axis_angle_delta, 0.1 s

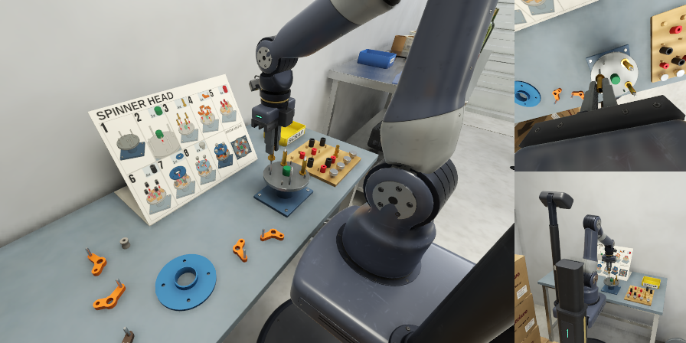R 375 -42 969, -1 -3 -100, 1 -100 3, 11. Base. Camera 43 424 1314, 51 -62 -60, -76 -65 3

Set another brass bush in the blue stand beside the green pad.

position: 0.0 0.0 -0.4; rotation: -0.97 0.15 -0.20 0.2; gripper: 0.0
base: 0.0 0.0 0.0
